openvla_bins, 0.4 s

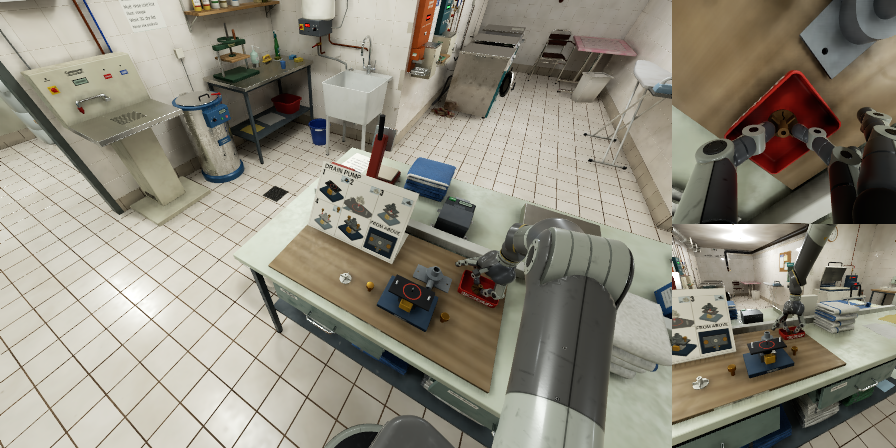R 531 225 933, -1 65 76, -23 -74 63, 21, tips 0 -24 175, 30 102 173, 0 21 178, -30 102 173. Camera 874, 0 -69 -72

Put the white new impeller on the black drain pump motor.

128 125 125 128 128 128 39 128 128 128 128 139 120 128 128 128 128 137 122
